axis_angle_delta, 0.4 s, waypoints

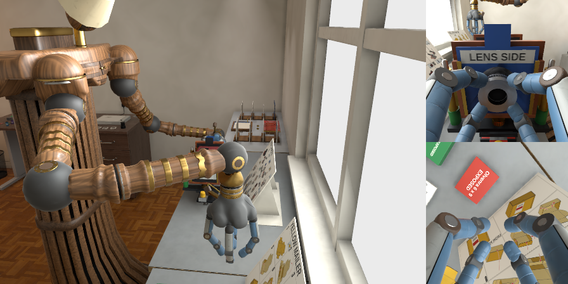R 658 -460 240, 0 0 -100, 100 -1 0, 36, tips 0 -28 179, 28 0 179, 0 28 179, -28 0 179. L 474 389 197, 1 -100 1, -71 0 70, 47, tips 0 34 178, 33 1 178, 0 -33 177, -34 1 178. Base. Camera 724 -1199 835, -14 93 -34, 99 14 -2

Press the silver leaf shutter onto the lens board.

right position: 0.0 0.0 0.0; rotation: 0.25 0.73 0.63 0.4; gripper: 3.7; thumb: 0.0 0.0 0.0; index: 0.1 0.0 0.0; middle: 0.0 0.0 0.0; ring: 0.0 0.0 0.0
left position: 0.0 -0.9 0.0; rotation: 0.73 0.58 0.36 0.2; gripper: 3.3; thumb: 0.0 -2.7 -1.5; index: -3.6 0.3 -2.1; middle: 0.0 3.5 -2.2; ring: 3.7 0.2 -2.0
base: 0.0 -0.1 0.0
